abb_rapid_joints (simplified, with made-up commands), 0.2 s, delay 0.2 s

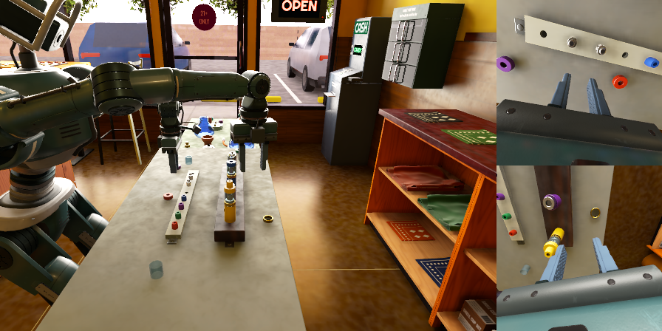R joints 109 8 -120 44 -58 86 107, 611 -119 186, 0 0 -100, 97 23 0, 45. L joints 74 41 -79 124 80 -97 82, 350 126 72, 1 0 -100, 1 -100 0, 28. Torso joints 376. Base. Camera 575 -860 506, 3 92 -40, 100 -3 2
T_ROB_R: MoveAbsJ [108.9,7.8,-119.8,44.0,-57.7,86.0,106.9], v10, fine, tool0;
T_ROB_R: g_MoveTo 44.7;
T_ROB_L: MoveAbsJ [74.0,41.4,-79.3,124.3,80.1,-96.6,81.7], v10, fine, tool0;
T_ROB_L: g_MoveTo 28.3;
Set_torso [375.7];
Set_base [0.0,0.0,0.0];

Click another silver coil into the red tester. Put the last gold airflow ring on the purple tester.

T_ROB_R: MoveAbsJ [109.4,8.5,-119.8,45.5,-57.7,85.7,107.5], v100, fine, tool0;
T_ROB_L: MoveAbsJ [74.1,41.3,-79.2,124.7,80.1,-96.8,82.2], v100, fine, tool0;
Set_base [47.8,22.3,-0.1];
